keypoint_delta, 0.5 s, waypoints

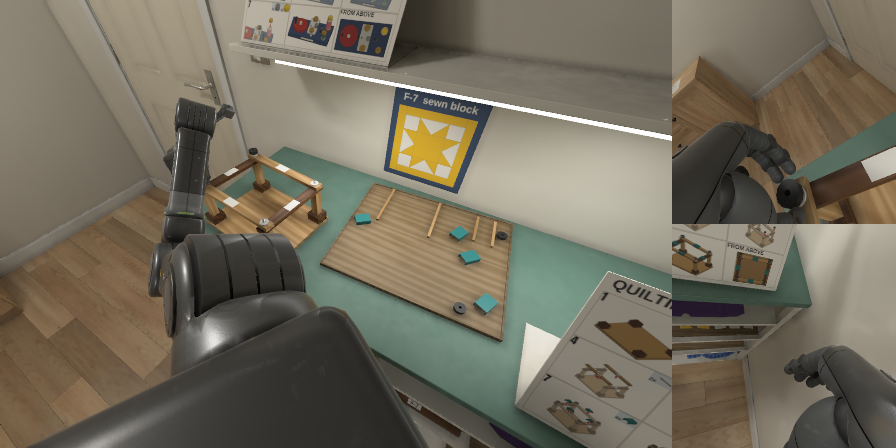R 430 413 -279, -24 97 -8, 92 26 30, 96, tips 15 -12 123, 21 106 124, 4 106 125, -13 107 122, -28 104 102. L -373 445 606, 0 100 1, 88 1 -47, 31, tips 15 -24 124, 24 -70 126, 6 -70 125, -10 -41 65, -22 -40 59. Base. Head 62 46. Camera 617, 0 72 69, 100 0 0

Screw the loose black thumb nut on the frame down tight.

R500500499499500501499500501 L500501500492499501509500493t500495500i500506500m500503500r500501501l500500500 B500500500
